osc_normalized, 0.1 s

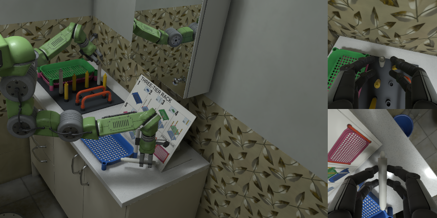R 483 -498 60, 13 3 -99, -80 -59 -12, 13, tips 18 -13 146, 18 15 146, -18 15 146, -18 -14 145. L 791 175 198, 61 -2 -79, -3 -100 0, 34, tips 19 25 147, 18 -25 147, -18 -25 147, -18 25 147. Base. Camera -520 -1215 1142, 70 47 -54, 62 -77 14

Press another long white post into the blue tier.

[-0.028, 0.031, 0.046, 0.004, -0.094, 0.077, 1.00, 0.000, 0.000, 0.000, 0.000, 0.000, 0.000, 0.000, 0.000, 0.000, 0.000, 0.000, 0.000, -0.003, 0.003, 0.001, 0.000, 0.000, 0.000, 0.47, 0.000, 0.000, 0.000, 0.000, 0.000, 0.000, 0.000, 0.000, 0.000, 0.000, 0.000, 0.000, 0.000, 0.000, 0.000]
